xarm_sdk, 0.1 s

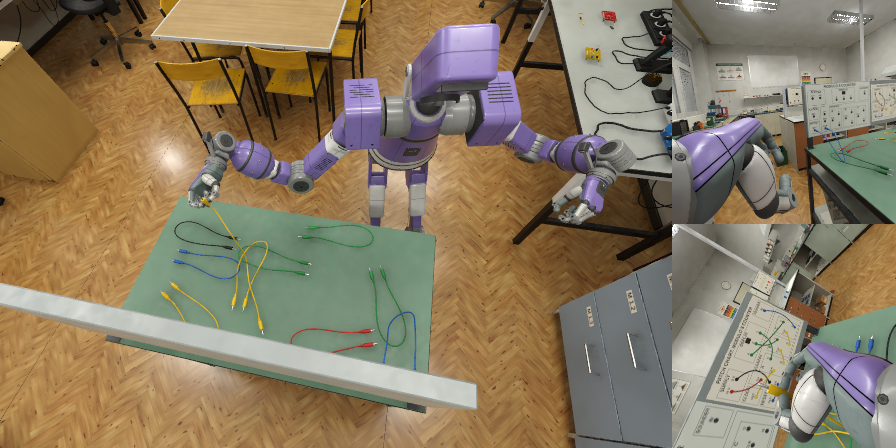R 315 -637 272, 90 43 4, 42 -85 -32, 0, tips 18 35 106, 22 55 109, 6 45 62, -10 44 55. L 372 341 231, 22 -62 -75, -88 20 -42, 10, tips 17 -29 106, 17 -65 108, 6 -44 74, -10 -40 66. Base. Camera 813 -249 1018, -49 -3 -87, 2 100 -4
right.set_servo_cartesian([315.2, -636.6, 272.3, -83.0, -71.5, -71.1])
right.set_gripper_position(3)
right.move_thumb(17.8, 34.7, 106.4)
right.move_index(22.1, 55.1, 108.7)
right.move_middle(6.3, 44.9, 62.0)
right.move_ring(-9.9, 43.8, 55.1)
left.set_servo_cartesian([371.8, 340.8, 231.4, -150.5, -30.4, -119.0])
left.set_gripper_position(89)
left.move_thumb(17.3, -29.1, 106.2)
left.move_index(17.5, -64.7, 108.1)
left.move_middle(6.2, -43.6, 73.9)
left.move_ring(-10.1, -40.2, 66.0)
base.move(0.0, 0.0, 0.0)

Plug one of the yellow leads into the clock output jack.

right.set_servo_cartesian([313.1, -633.8, 330.9, -69.1, -67.9, -84.8])
right.set_gripper_position(4)
right.move_thumb(19.7, 45.7, 100.4)
right.move_index(20.7, 43.4, 100.7)
right.move_middle(6.3, 45.0, 62.9)
right.move_ring(-9.9, 43.9, 55.0)
left.set_servo_cartesian([372.0, 341.0, 231.3, -150.6, -30.4, -118.9])
left.set_gripper_position(92)
left.move_index(17.3, -65.0, 108.1)
left.move_middle(6.1, -43.0, 73.6)
left.move_ring(-10.0, -40.2, 66.1)
base.move(-0.1, -0.2, 0.0)
